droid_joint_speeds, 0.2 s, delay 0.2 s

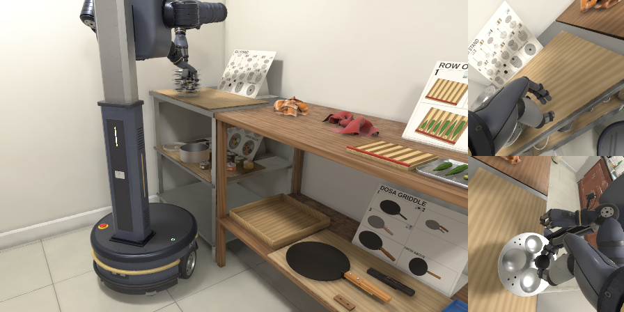R joints 96 9 -99 77 113 -104 -141, 489 -24 1060, 18 10 -98, -86 -47 -20, 26, tips 15 27 124, 24 68 125, 6 67 125, -10 43 56, -22 42 51. L joints 57 8 -93 120 24 -84 66, 324 -127 937, 0 0 -100, -73 68 0, 22, tips 15 -28 124, 23 -65 126, 6 -65 125, -10 -40 66, -21 -39 59. Torso joints 772. Base. Camera -1332 -841 1168, 91 26 -33, 28 -96 2

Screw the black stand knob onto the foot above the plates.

[-0.07, 0.01, -0.02, -0.01, -0.06, 0.04, -0.02, 0.88, 0.000, 0.000, 0.000, 0.000, 0.000, 0.000, 0.000, 0.000, 0.000, 0.000, 0.000, 0.000, 0.000, 0.000, 0.000, 0.00, -0.01, 0.00, -0.01, 0.00, 0.00, 0.00, 0.77, 0.000, 0.000, 0.000, 0.000, 0.000, 0.000, 0.000, 0.000, 0.000, 0.000, 0.000, 0.000, 0.000, 0.000, 0.000, 0.000, 0.000, 0.000, 0.00]
